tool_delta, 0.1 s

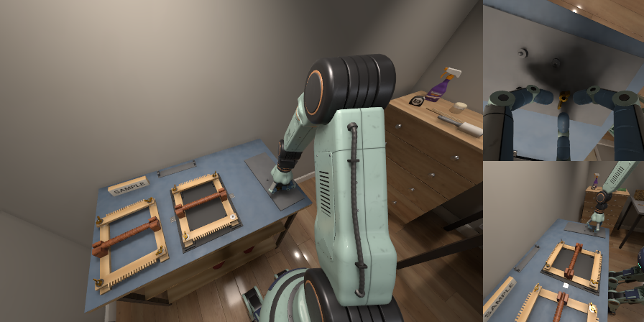R 173 684 446, 0 100 0, 24 0 -97, 32, tips 0 -24 132, 20 12 133, -21 12 133. Base. Camera 710, 0 74 67, 100 0 0

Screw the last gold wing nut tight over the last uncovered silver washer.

R500500512500500500501t500500500i500500500m500500500 B500500500
